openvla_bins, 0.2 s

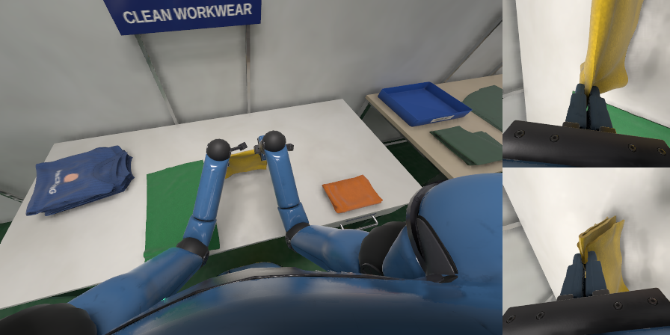R 47 -73 798, -12 5 99, 17 98 -2, 8. L -127 -43 777, -11 4 99, 17 98 -2, 8. Base. Head -12 55. Camera 1596, 0 -57 -82

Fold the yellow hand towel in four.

128 128 128 128 128 128 13 128 128 128 128 128 128 12 128 128 128 128 128
